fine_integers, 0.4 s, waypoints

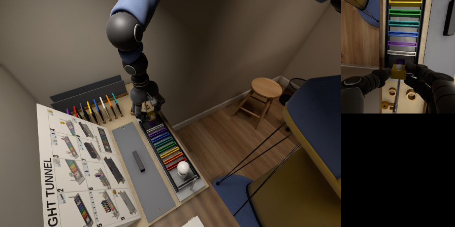R 575 -353 117, -9 -4 -99, 92 37 -10, 26, tips 0 -24 176, 15 24 178, -15 24 178. Base. Camera 549 94 663, -9 -62 -78, -99 13 1
57538,-35334,11684,-17243,-25617,1354,2575,0,-2450,17620,1517,2355,17813,-1517,2395,17796,0,0,0

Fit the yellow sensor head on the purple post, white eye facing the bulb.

57498,-35368,11447,-17439,-25670,1167,1117,0,-1406,17289,1517,1463,17527,-1517,1610,17584,7,4,2
